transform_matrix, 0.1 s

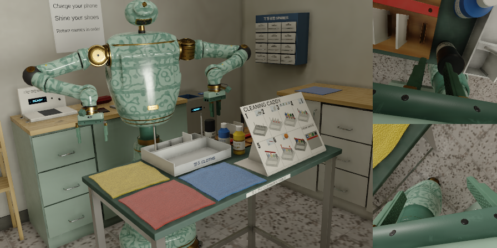R 272 -332 114, 16 -4 -99, -29 -96 -1, 110. L 284 291 153, 2 1 -100, 26 -96 0, 32. Base. Camera 1879 -486 610, -90 35 -27, 37 93 -5
right matrix: 0.944 -0.287 0.160 0.272 -0.284 -0.958 -0.043 -0.332 0.166 -0.005 -0.986 0.114; gripper: 0.110
left matrix: 0.965 0.263 0.017 0.284 0.263 -0.965 0.007 0.291 0.018 -0.002 -1.000 0.153; gripper: 0.032
base: 0.000 0.000 0.000

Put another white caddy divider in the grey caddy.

right matrix: 0.944 -0.287 0.160 0.273 -0.284 -0.958 -0.043 -0.333 0.166 -0.005 -0.986 0.114
left matrix: 0.963 0.267 0.016 0.282 0.267 -0.964 0.010 0.337 0.018 -0.005 -1.000 0.149
